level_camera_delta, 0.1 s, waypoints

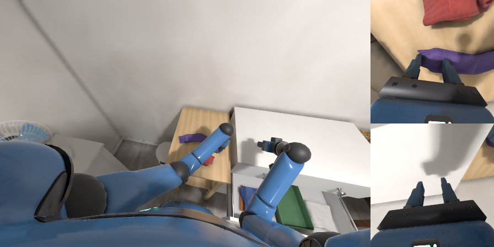R 431 597 324, 12 81 58, -98 0 21, 44. L 212 741 389, 1 100 9, -76 -5 65, 52. Base. Head 11 52. Camera 1054, 0 78 62, 100 0 0

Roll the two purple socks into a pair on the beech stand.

R500500500500501501500 L500503500501500500495 B501501500 E502500
